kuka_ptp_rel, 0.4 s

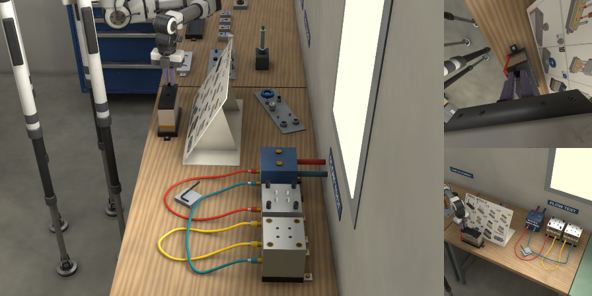R joints 6 92 78 131 80 98 163, 353 -333 146, 0 0 -100, 85 -52 0, 12. Torso joints 663. Base. Camera -67 -2181 1230, 25 76 -59, 95 -32 -1

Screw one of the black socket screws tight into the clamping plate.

PTP_REL {A1 -0.06, A2 -0.02, A3 0.00, A4 0.00, A5 0.01, A6 -0.01, A7 0.05}
GRIP(26.7)
